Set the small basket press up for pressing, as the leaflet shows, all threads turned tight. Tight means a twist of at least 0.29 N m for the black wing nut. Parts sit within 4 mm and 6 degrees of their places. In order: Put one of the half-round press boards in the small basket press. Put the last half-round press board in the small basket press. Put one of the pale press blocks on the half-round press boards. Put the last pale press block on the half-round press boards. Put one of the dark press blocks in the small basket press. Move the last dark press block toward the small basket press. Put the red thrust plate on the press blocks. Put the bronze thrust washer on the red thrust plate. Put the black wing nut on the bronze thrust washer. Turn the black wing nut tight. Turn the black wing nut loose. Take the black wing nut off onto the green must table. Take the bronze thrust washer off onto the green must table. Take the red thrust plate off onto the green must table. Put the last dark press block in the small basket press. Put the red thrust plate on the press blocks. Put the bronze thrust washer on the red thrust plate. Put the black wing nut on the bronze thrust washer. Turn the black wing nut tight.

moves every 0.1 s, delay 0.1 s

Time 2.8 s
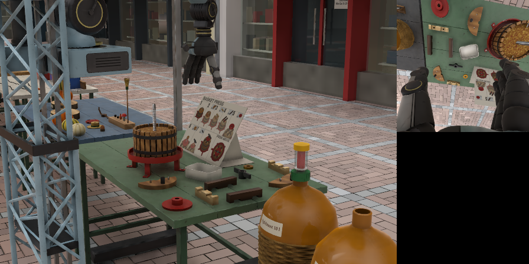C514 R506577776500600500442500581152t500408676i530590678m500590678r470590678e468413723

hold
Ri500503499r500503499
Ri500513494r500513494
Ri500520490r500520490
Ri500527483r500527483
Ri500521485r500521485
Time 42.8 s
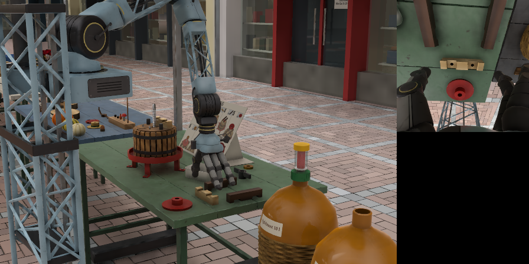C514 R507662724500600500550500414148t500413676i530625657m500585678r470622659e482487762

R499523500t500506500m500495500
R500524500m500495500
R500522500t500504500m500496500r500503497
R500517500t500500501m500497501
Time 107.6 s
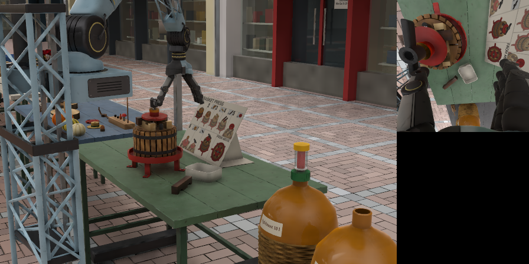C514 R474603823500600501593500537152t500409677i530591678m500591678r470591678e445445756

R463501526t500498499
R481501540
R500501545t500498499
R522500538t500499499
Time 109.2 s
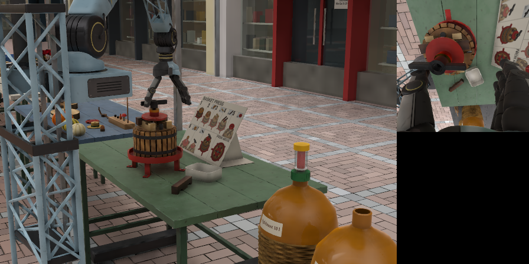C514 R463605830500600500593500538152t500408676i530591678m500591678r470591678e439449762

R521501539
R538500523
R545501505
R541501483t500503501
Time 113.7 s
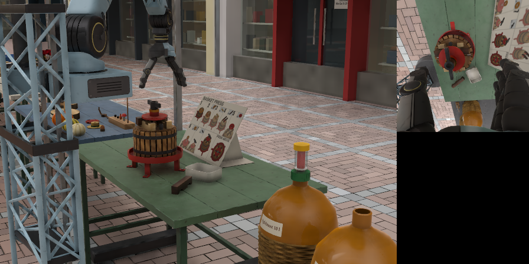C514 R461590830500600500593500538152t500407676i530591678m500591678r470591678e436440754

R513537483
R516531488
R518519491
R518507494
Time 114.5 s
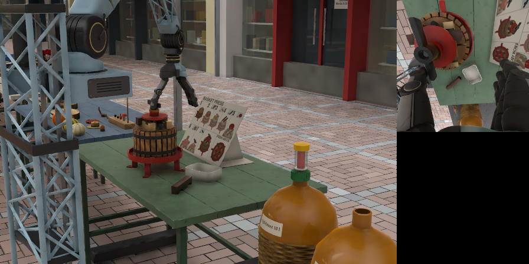C514 R474606822500600500593501537152t500405675i530591678m500591678r470591678e447447757

R519499509t500503502
R517499513t500504502
R514500520t500504502
R510500524t500504502
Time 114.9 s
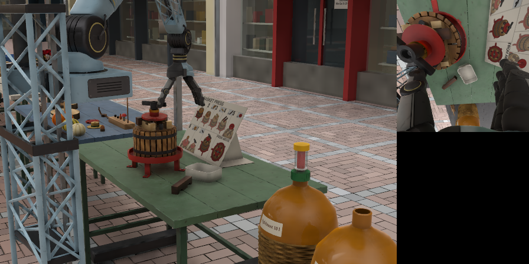C514 R482606827500600500593501537152t500406675i530591678m500591678r470591678e450451759

R506500518
R502500507
R501499501
hold
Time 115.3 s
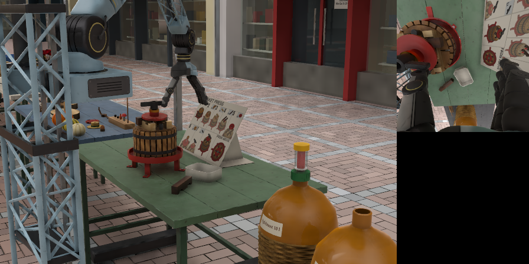C514 R484606833500600500593501538152t500409677i530591678m500591678r470591678e451454761

R500500501
R497500511t500499500
R492499523e498510509
R479500528
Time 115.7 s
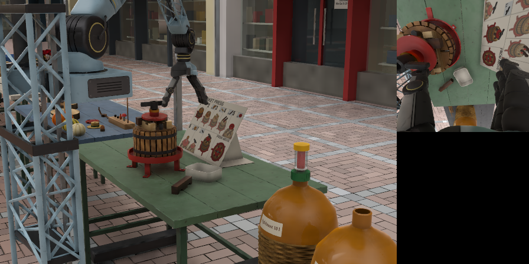C514 R483605836500600500593500538152t500408677i530591678m500591678r470591678e450456763

R466500525
R458498510t500500499
R457498491t500499499
R467499473t500497498
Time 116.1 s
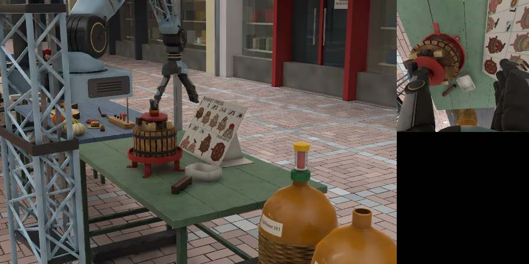C514 R469605843500600500593500538152t500411678i530591678m500591678r470591678e441454765

R481499460t500496498
R502499457t500496498
R521499461t500496498
R535499475
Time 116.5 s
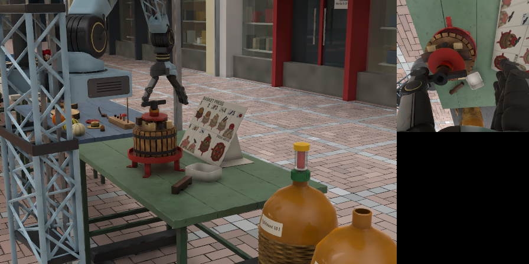C514 R463605829500600500593500537152t500408676i530591678m500591678r470591678e440447760

R543499492
R541500512
R533500529t500502501
R515500540
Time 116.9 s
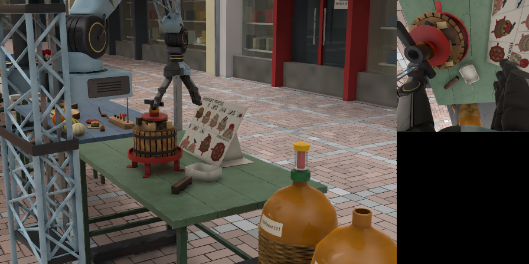C514 R480605827499600500593501537152t500404674i530591678m500591678r470591678e451451758

R496499544t500503502
R476499536t500503502
R462499523
R457499503t500502501
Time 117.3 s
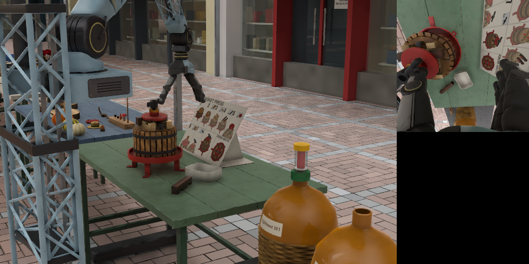C514 R477605843499600499593501538152t500407676i530591678m500591678r470591678e445457765

R459498484
R471498468t500499499
R487499458t500498499
R509499458t500497498
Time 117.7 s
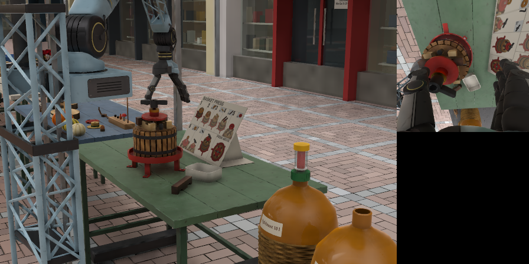C514 R462604835500600500593500537152t500410677i530591678m500591678r470591678e438448761

R527499464t500497498
R539499480t500497499
R544500498
R538500519
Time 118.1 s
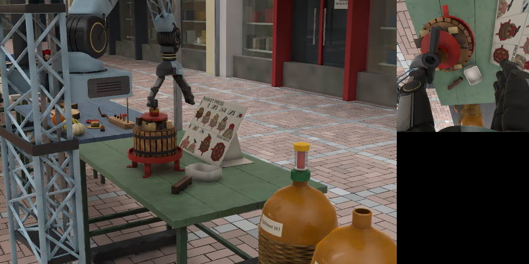C514 R471604823500600500593500537152t500406675i530591678m500591678r470591678e444445756

R527500535t500502501
R508499542t500504501
R489500542t500504501
R471499531t500503501
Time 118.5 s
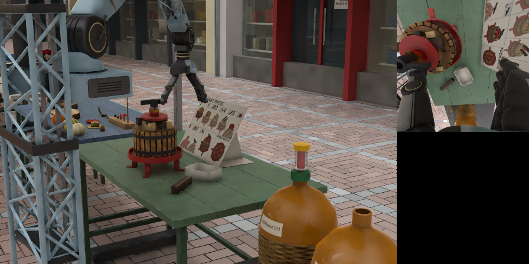C514 R482604837499600499593501538152t500406675i530591678m500591678r470591678e449455763

R458499517
R457498496
R462498478t500499500
R478499463
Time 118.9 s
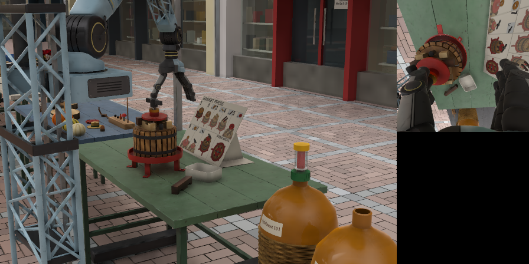C514 R466603841500600500593500538152t500410677i530591678m500591678r470591678e439452764

R495499456t500497499
R516499460e515484481
R532499469
R542499487
